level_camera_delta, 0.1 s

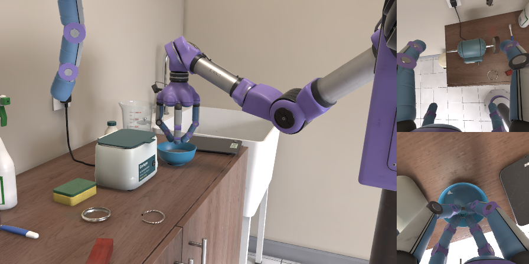R -53 353 1261, 0 100 -1, 100 0 6, 19, tips 0 -19 179, 20 0 180, 0 20 180, -19 0 180. L -231 17 393, -52 85 5, -26 -21 94, 195, tips 0 110 179, 110 0 179, 0 -110 179, -110 0 179. Camera 442, 1 26 97, 100 -5 0

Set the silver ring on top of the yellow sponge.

R500500500500500500485t500503498i496500498m500495498r505500498
